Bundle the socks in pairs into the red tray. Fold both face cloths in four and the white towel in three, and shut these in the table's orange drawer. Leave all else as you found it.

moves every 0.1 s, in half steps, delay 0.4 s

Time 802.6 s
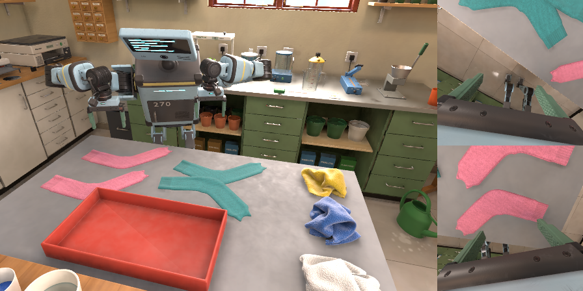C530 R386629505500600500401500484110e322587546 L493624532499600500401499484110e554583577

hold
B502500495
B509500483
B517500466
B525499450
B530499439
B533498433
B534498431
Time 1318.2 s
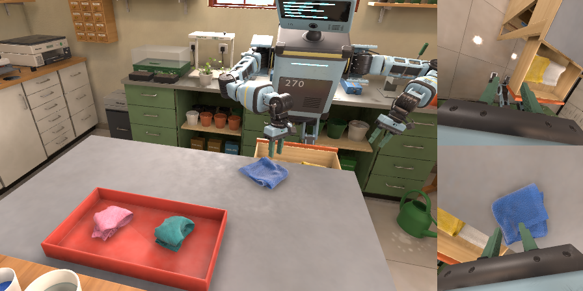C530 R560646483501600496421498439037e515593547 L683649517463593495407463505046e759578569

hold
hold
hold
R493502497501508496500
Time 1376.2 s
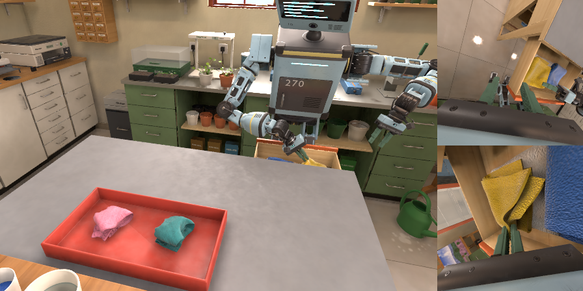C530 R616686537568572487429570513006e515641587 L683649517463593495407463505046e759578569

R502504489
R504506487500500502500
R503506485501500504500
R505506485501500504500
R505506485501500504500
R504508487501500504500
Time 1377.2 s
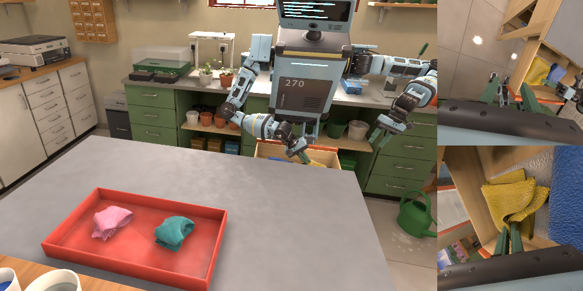C530 R618688533566575488427567514006e518641584 L683649517463593495407463505046e759578569

R502506489500500502500
R501504494
hold
hold
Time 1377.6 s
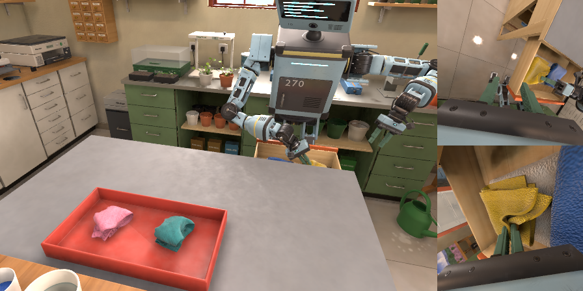C530 R618690530564576488425565514006e521641581 L683649517463593495407463505046e759578569

hold
R499498506
R496494511500502498500
R495490515499504496500e484498511
R495490515499504496500
R497492515
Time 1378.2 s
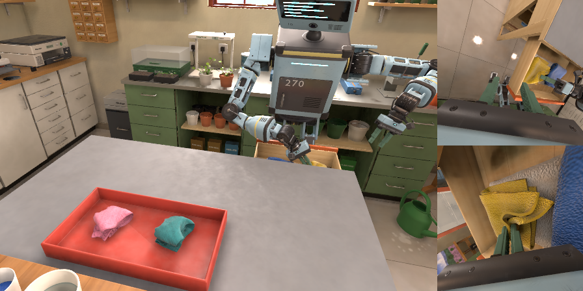C530 R618691529563576488425565514006e522641580 L683649517463593495407463505046e759578569

R495496515500502498500
R495498515500504498500
R493500518500506500500
R493502516500506502500
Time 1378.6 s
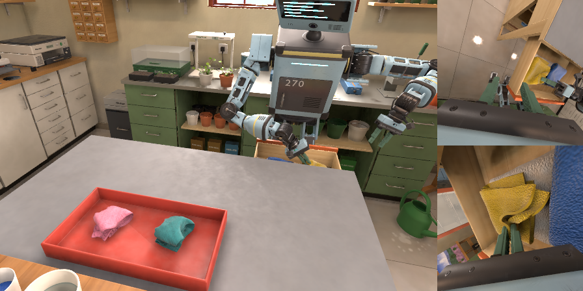C530 R618689532565575487427566516006e519641582 L683649517463593495407463505046e759578569

R493504516501506504500
R493504516501506504500
R493506516501506504500
R492508514500504502500
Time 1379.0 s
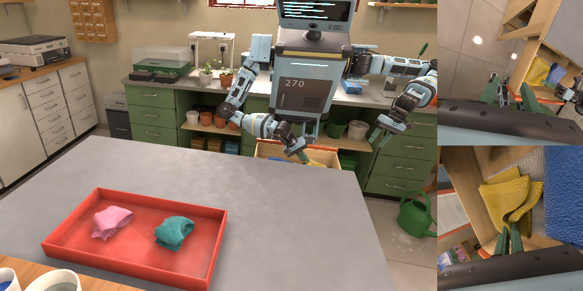C530 R616688535565575485428567517006e517642586 L683649517463593495407463505046e759578569

R492508512500504500500
R492512512
R494514511500502500500
R496516509
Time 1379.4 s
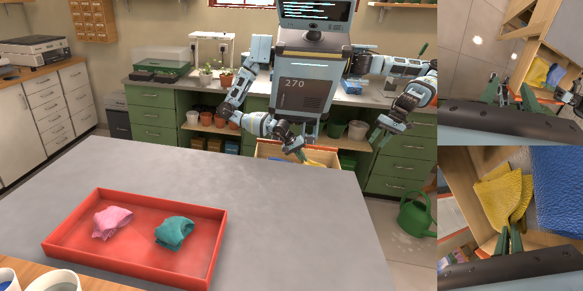C530 R615689539562576482427565521006e516643590 L683649517463593495407463505046e759578569

R495514507
hold
hold
R500502500
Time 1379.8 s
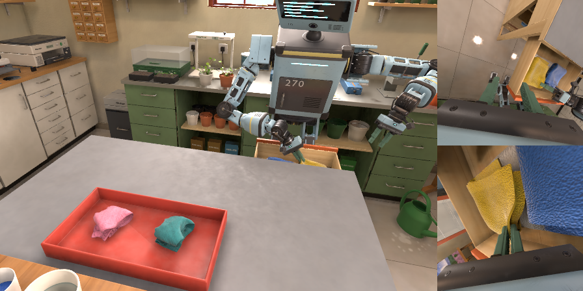C530 R613692541562576481427565522006e515644594 L683649517463593495407463505046e759578569

hold
R502500500500502500505
R504496499
R506494499500500500511
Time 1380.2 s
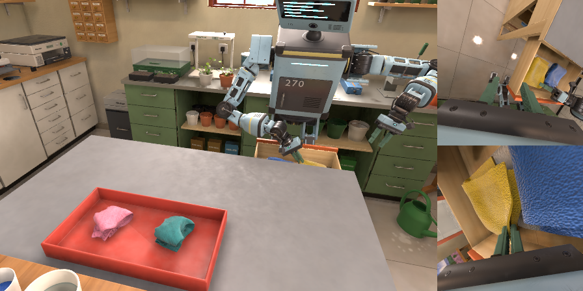C530 R613693542562576481427564522006e515644594 L683649517463593495407463505046e759578569

R506494497
R504494497500500500506
R496492501
R490492502500500500504
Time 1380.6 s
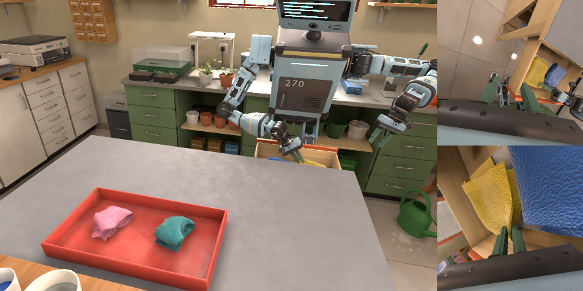C530 R613693542561576480427564523011e515644594 L683649517463593495407463505046e759578569

R486490501
R484488499
R480482494500506502500
R477476486501512506504
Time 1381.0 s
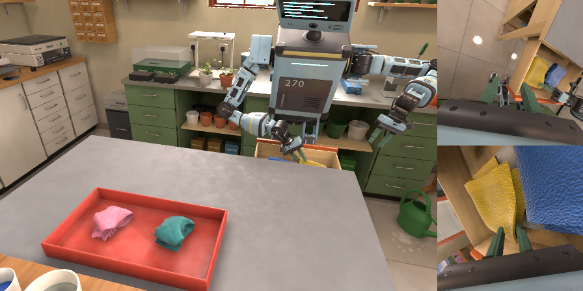C530 R613692542561576480427564523025e515644594 L683649517463593495407463505046e759578569

R474472481503520507500
R474470472503524507503
R474470468506524509500e501496485
R473470465508524511500e504494477
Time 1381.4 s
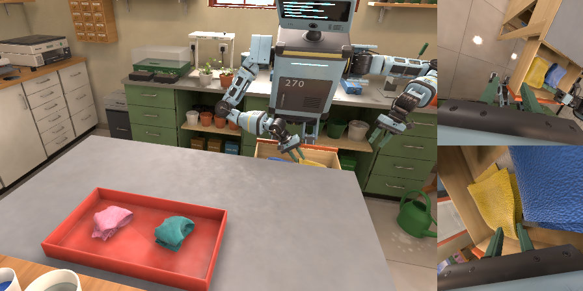C530 R610689541561577479427564524029e512643595 L683649517463593495407463505046e759578569

R474472458508526511500e511496471
R472472452509528513504e516496466
R475474454509526513500
R478478459506524511500
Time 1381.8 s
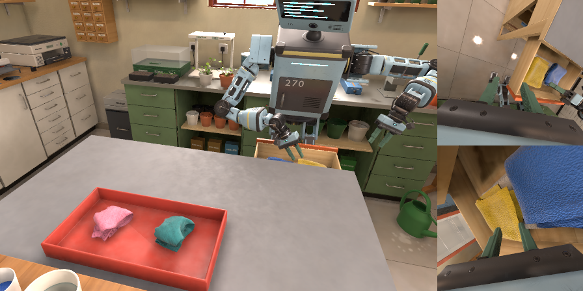C530 R604682535551582472429558540036e512642592 L683649517463593495407463505046e759578569

R488488478503514506500
R497496493
hold
R500500500500500500500
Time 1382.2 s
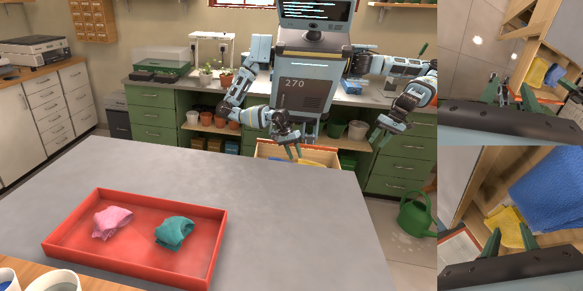C530 R599677526539587469433550555040e515641587 L683649517463593495407463505046e759578569

R500502502500498500500
R507510513497488496500
R513520526495478493496
R519526533494472489500
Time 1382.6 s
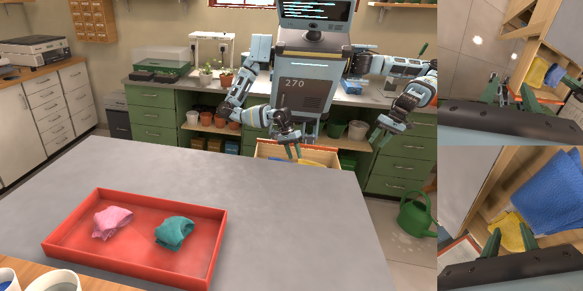C530 R597675523535588468435547560040e516641585 L683649517463593495407463505046e759578569

R521528535491470487500
R519530535492472489500
R516528531494474491497
R516528528497476493500
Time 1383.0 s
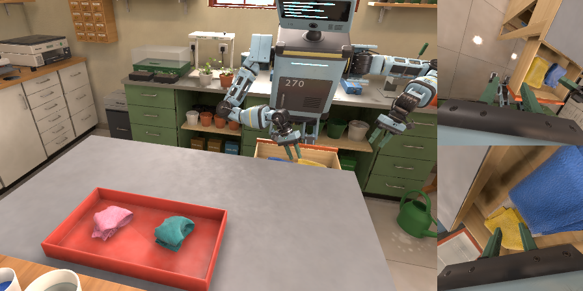C530 R599679528543585471430552549036e514641588 L683649517463593495407463505046e759578569

R515528524497480494500
R512526520497482496500
R512524518500484498500e497496494
R509522515500486498500
